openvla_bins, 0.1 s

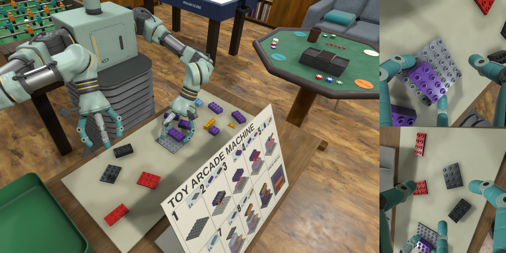R -261 41 704, 20 94 27, -43 -17 89, 88, tips 0 -52 147, 45 25 147, -45 25 147. L -65 29 848, -37 88 30, -53 6 -84, 89, tips 0 52 146, 45 -28 147, -45 -27 146. Base. Camera 656, 5 -72 -69

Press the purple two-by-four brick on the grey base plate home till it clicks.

128 128 128 128 128 128 157 128 128 128 128 128 128 128 128 128 128 124 124 133 131 126 158 128 128 128 128 128 128 128 128 128 128 128 128
